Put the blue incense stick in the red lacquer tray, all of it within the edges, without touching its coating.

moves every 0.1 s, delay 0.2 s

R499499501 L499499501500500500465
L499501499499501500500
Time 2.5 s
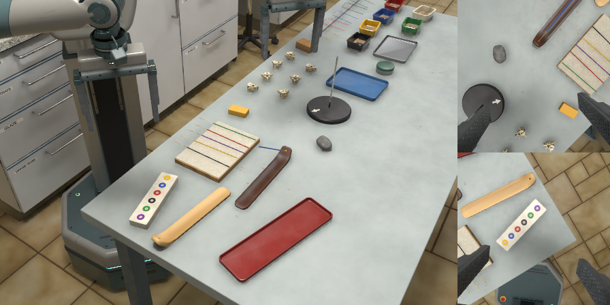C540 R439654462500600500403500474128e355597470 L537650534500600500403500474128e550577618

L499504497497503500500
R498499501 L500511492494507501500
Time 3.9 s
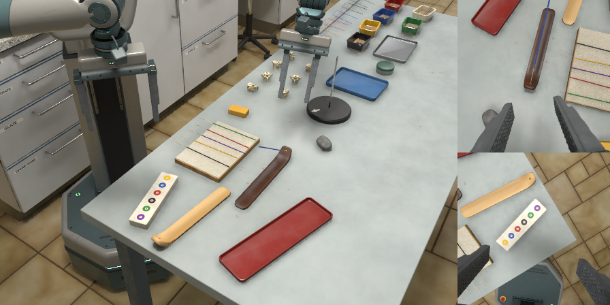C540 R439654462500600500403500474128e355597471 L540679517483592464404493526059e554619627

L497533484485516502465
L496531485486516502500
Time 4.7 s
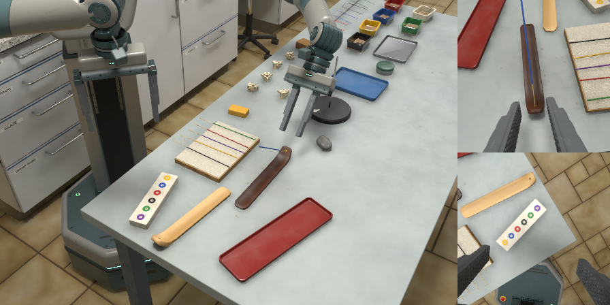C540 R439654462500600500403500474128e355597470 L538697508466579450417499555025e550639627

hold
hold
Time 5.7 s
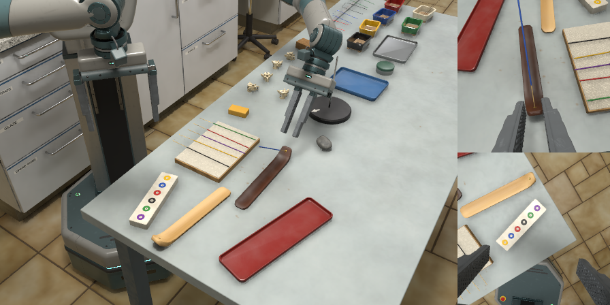C540 R439654462500600500403500474128e355597470 L538698508465579449417500556024e550641627

L498503498
L496508494499500500500
L493515489
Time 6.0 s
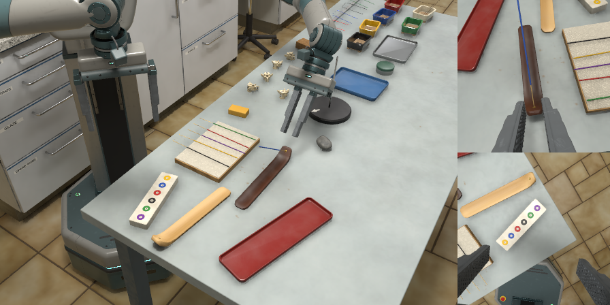C540 R439654462500600500403500474128e355597470 L538698508465579449417500556024e550641627

L490519487
L490519487
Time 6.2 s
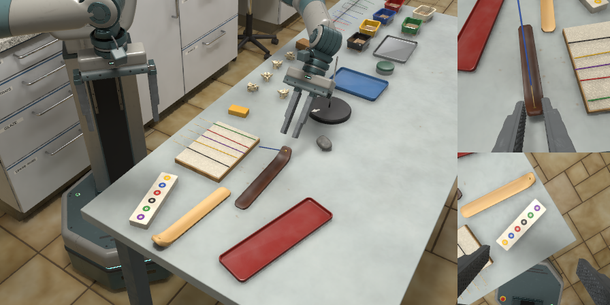C540 R439654462500600500403500474128e355597470 L538699508465579449417500556024e550642626

L490517489
L493511493
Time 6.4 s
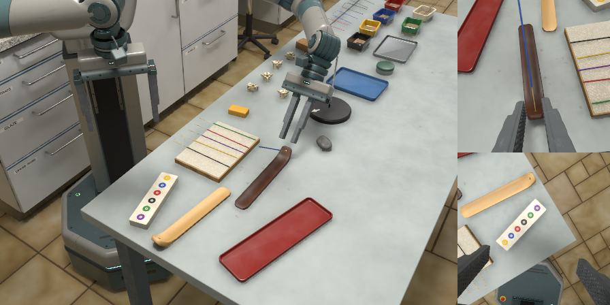C540 R439654462500600500403500474128e355597470 L536703505465578449418500557024e548648623

L495507496
hold
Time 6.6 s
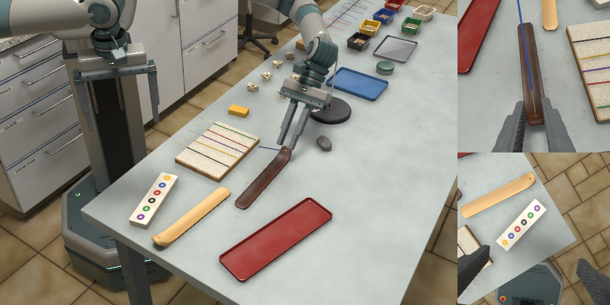C540 R439654462500600500403500474128e355597470 L534706503465578449418500557024e548651622

hold
L499499500
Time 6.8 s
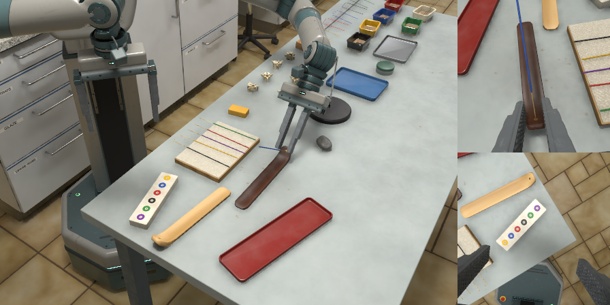C540 R439654462500600500403500474128e355597470 L534707502465579449418500557024e547651621

L499499500500500500485
hold
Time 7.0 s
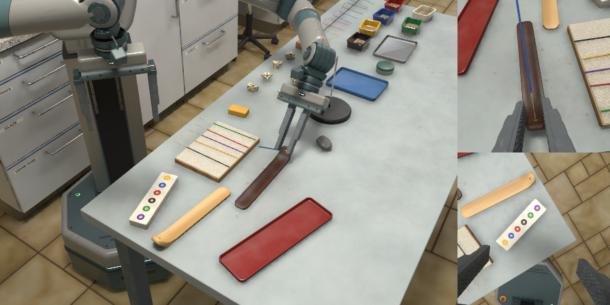C540 R439654462500600500403500474128e355597470 L534708502465578449417500556024e547652621

hold
hold
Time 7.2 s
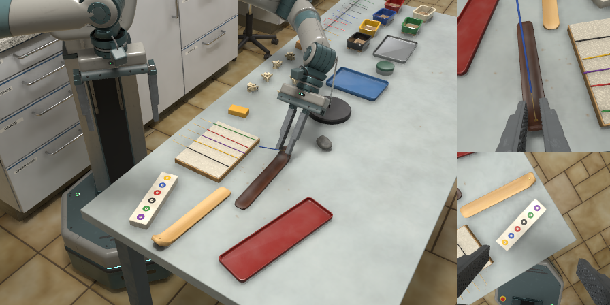C540 R439654462500600500403500474128e355597470 L534708502465578449417500556008e547652621

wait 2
L498498502
hold
L498498502
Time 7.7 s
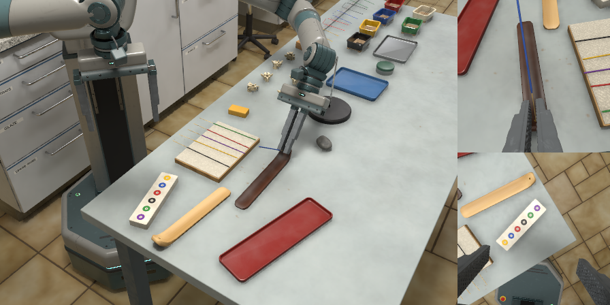C540 R439654462500600500403500474128e355597470 L534708501465578449417500556008e547652621

hold
hold
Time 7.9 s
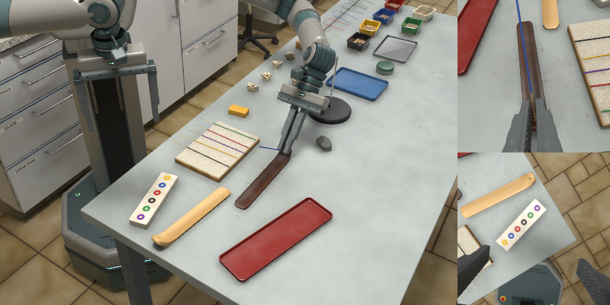C540 R439654462500600500403500474128e355597470 L534708502465579449418500557008e547652621

L498499501500500499497
hold
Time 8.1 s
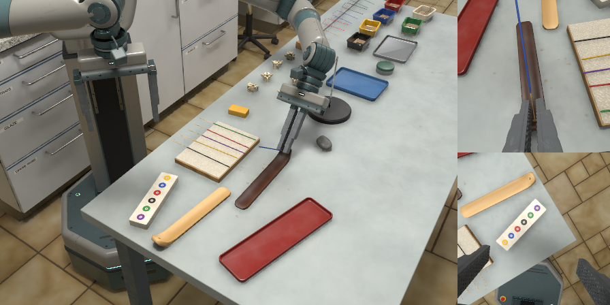C540 R439654462500600500403500474128e355597470 L533708502465578449417500557008e547651621

hold
hold
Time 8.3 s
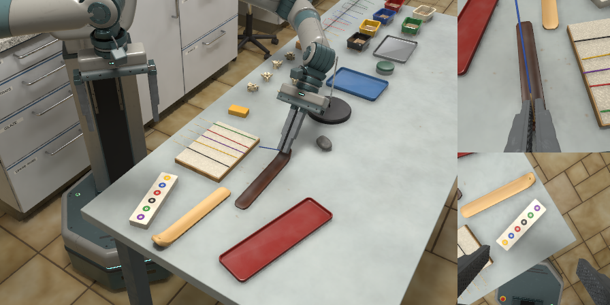C540 R439654462500600500403500474128e355597470 L533708502465579449418500557001e547651621

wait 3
L498497499
L497496498500500501500
L495492494
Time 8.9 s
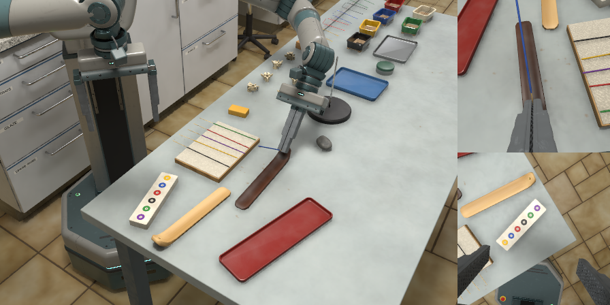C540 R439654462500600500403500474128e355597470 L533708502465579449417500556001e547651621

L493490492
L492487488501500499500
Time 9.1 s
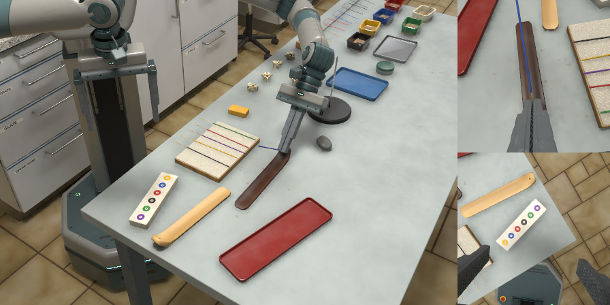C540 R439654462500600500403500474128e355597470 L533707501465579449417500556001e547652621

L491485484502501498500
L493484477505503496500e498513460
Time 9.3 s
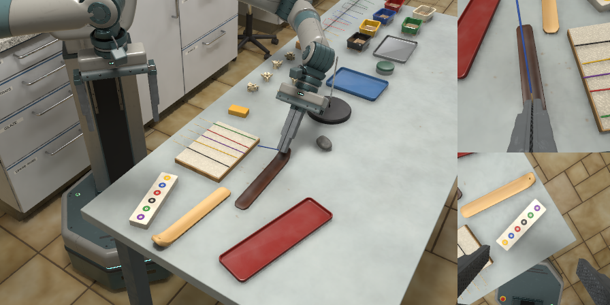C540 R439654462500600500403500474128e355597470 L532706500465578449417499556001e547652619

L495483470508504494500e496515444
L499484463511505492500
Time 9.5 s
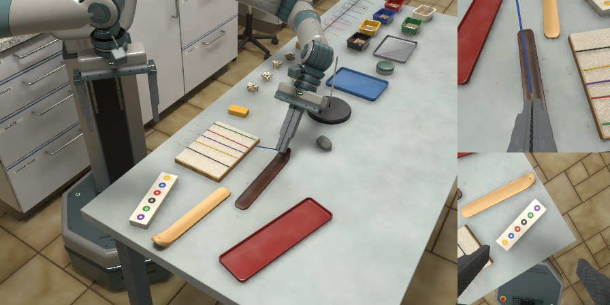C540 R439654462500600500403500474128e355597470 L531703497465580450418500557001e547653614

L502485459512506490500
L505488455512507489500
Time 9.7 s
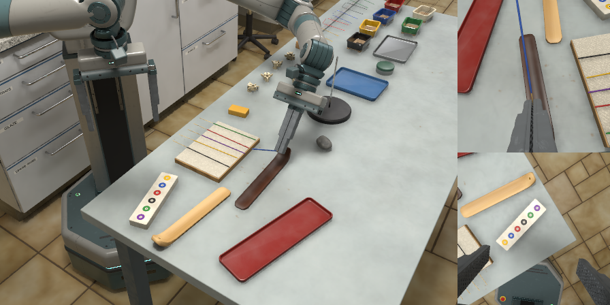C540 R439654463500600500403500474128e355597471 L530701493466582454419500559001e547655609

L507491452513507488500
L508494448514507487500
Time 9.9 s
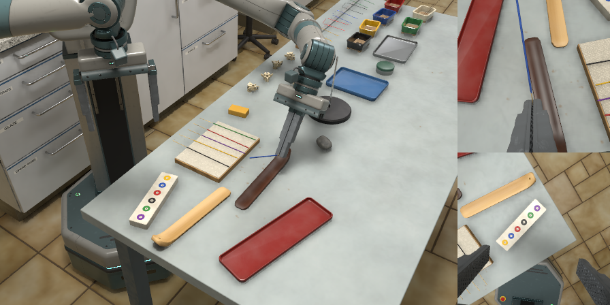C540 R439654462500600500403500474128e355597471 L531699484470588463422499562001e545656589

L510497446514507486500
L511501445514507486500
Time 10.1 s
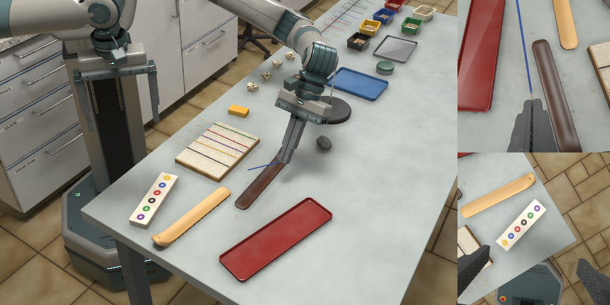C540 R439654462500600500403500474128e355597471 L532698476474592471424500565001e542655574

L512507446514507485500
L511512449513507485500
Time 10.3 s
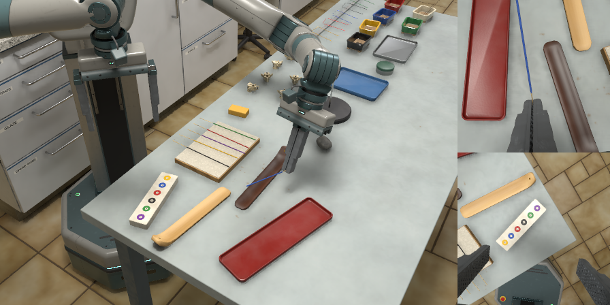C540 R439654462500600500403500474128e355597471 L534697469478595478427499568001e540653567

L510517455511507485500
L508518465509506487500
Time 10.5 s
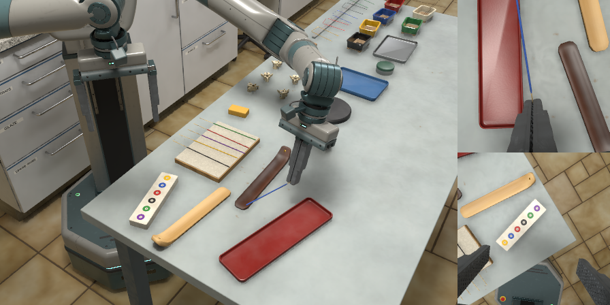C540 R439654462500600500403500474128e355597471 L536699457487598489430499572001e530646544

L506517477506505490500
L503513487504503493500
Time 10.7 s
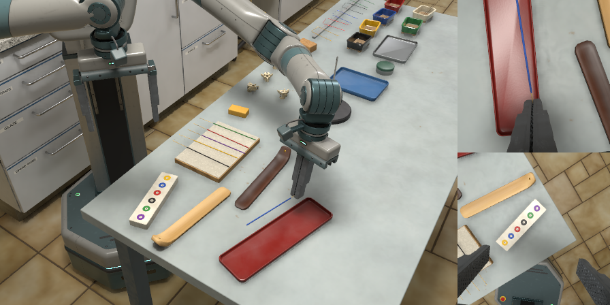C540 R439654462500600500403500474128e355597471 L538701451492600495433498574001e526644538

hold
L500503499
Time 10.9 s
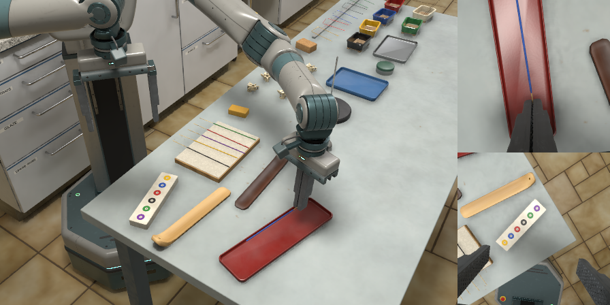C540 R439654462500600500403500474128e355597471 L539704446498600500435499576001e519640529

hold
hold
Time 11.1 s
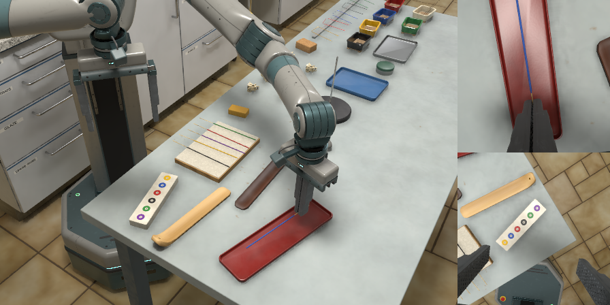C540 R439654462500600500403500474128e355597471 L539706444500600502436499577001e515638526

hold
hold
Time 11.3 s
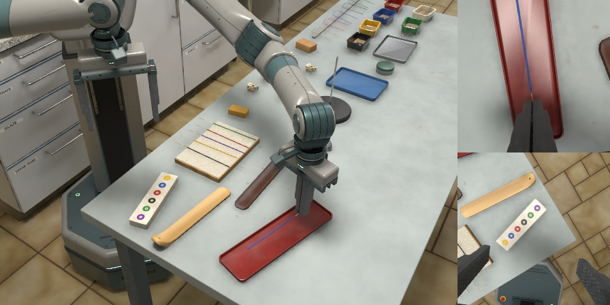C540 R439654462500600500403500474128e355597471 L540706444501600502436500577001e515639526

hold
L498499502
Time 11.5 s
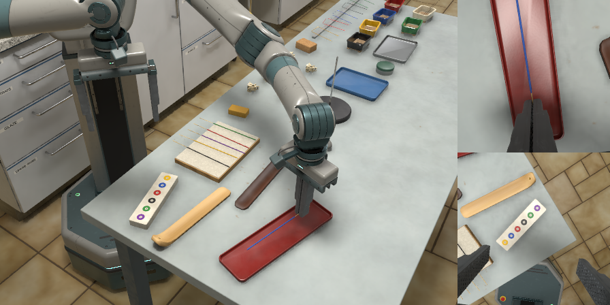C540 R439654462500600500403500474128e355597471 L540706444501600501436500577001e515639526

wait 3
L497504502500500499500
L497511503
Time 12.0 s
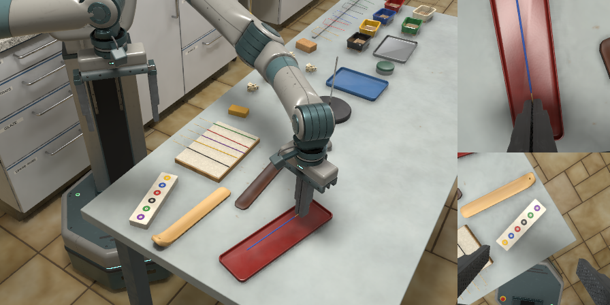C540 R439654462500600500403500474128e355597471 L540706444501600501436500577001e515639526

L497517503
L498517502
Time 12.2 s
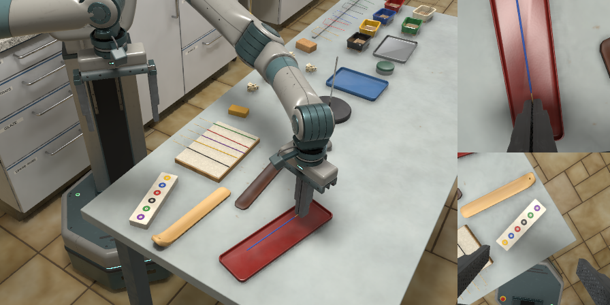C540 R439654462500600500403500474128e355597471 L540707444502600501436500577001e515639526

L498514502
L498509502
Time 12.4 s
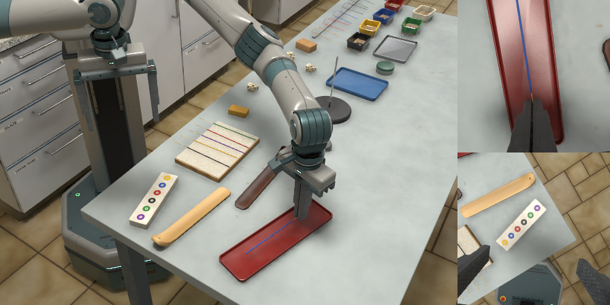C540 R439654462500600500403500474128e355597471 L539710444502600502436500577001e515641526

hold
hold
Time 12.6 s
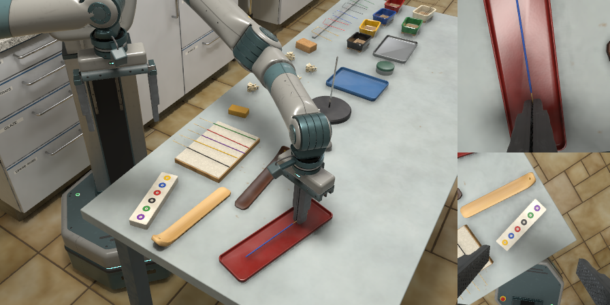C540 R439654462500600500403500474128e355597471 L539714444502600502436500577001e514642526

L499499502
hold
